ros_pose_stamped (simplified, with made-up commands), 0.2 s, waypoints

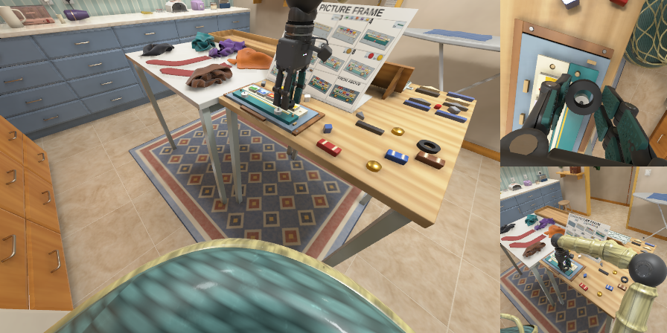R 600 112 901, -1 -1 -100, -91 42 0, 45. Base. Camera 110 30 1135, 62 25 -74, 38 -92 0
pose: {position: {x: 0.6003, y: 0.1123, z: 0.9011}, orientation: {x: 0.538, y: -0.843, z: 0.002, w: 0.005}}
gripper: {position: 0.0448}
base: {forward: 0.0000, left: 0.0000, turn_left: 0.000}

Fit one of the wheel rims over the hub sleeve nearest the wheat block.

pose: {position: {x: 0.6062, y: 0.1328, z: 0.8883}, orientation: {x: 0.538, y: -0.843, z: -0.001, w: 0.001}}
gripper: {position: 0.0359}
